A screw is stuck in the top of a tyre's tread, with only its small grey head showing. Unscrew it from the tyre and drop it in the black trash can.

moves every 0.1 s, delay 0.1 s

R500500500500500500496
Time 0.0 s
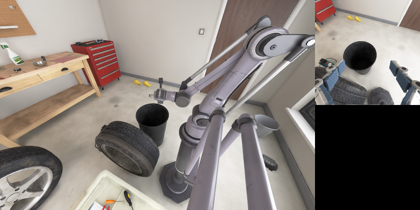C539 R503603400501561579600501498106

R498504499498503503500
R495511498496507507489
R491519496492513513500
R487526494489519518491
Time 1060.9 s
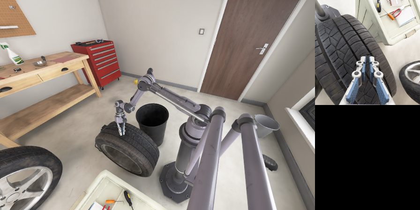C539 R428675375502588453421472445008

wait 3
R500501500
R500502500
R500502501
R500503502
R500504502
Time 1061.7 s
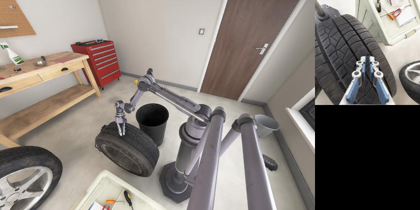C539 R428675375502588453422472445008

R500505502
hold
hold
R500503501501500499505
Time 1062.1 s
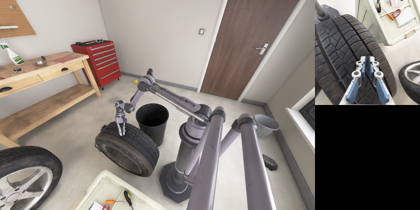C539 R428675376502588452422472445008

R500501500
R500499500
R500497500
R500496500
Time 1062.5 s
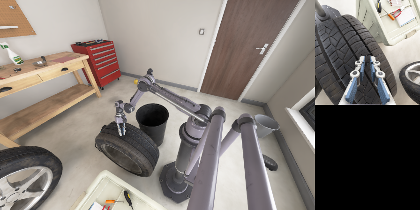C539 R428675376503588453422473444013

R500496500
R500499500
R500501500
hold
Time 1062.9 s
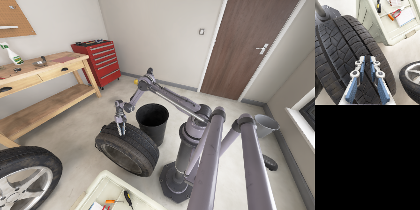C539 R428674376503588453422473444013

hold
R499501501500500500496
hold
R500501500
R501501498
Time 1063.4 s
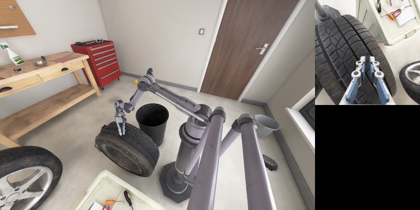C539 R427674376503588453422473444009

hold
hold
hold
R499500501
R499499502
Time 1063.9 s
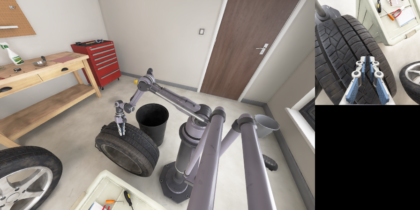C539 R428675375503588453421473444009

R500500501
R501501499
hold
hold
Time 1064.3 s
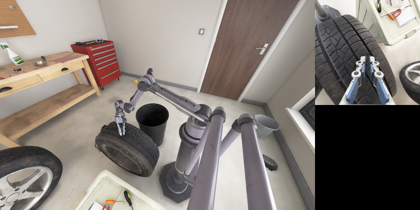C539 R428675376503588453421473444009

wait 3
R500501500
R500502500
R500502501
R500503501
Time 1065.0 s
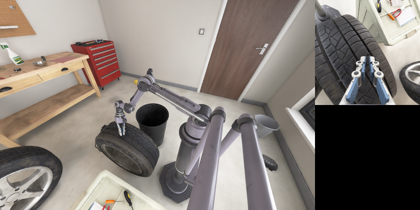C539 R428675375503588453422473444009

R500504502
R500504502
R500504502
R500504502501501500500
hold
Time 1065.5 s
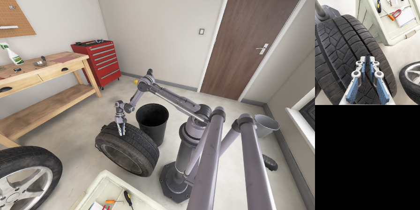C539 R428675375503588452422472444009

hold
R500500501501500500504
R501497500
R500496500
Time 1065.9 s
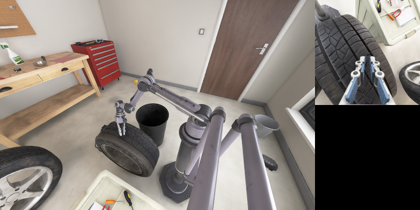C539 R428675376502588453422472444011

R500498500500501500496
hold
hold
hold
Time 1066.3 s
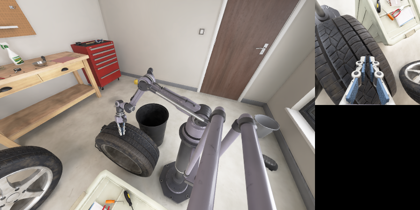C539 R428674376502588453421472445009

hold
R499500501
R498500502
R500501500
hold
R501501498
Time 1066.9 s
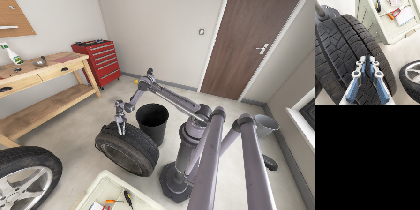C539 R427674376502588453421472445009

hold
R500500500
hold
hold
R499499501
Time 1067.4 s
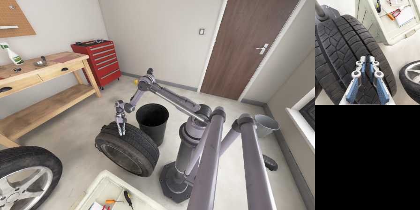C539 R428675375502588453421472445009

R499499502
R500500501
R501501499
hold
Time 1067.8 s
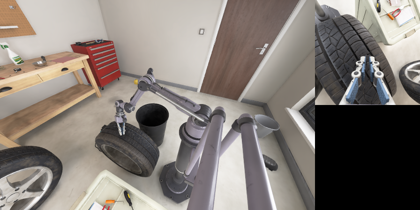C539 R428674376502588453421472445009

hold
hold
R499499501
hold
R500500500
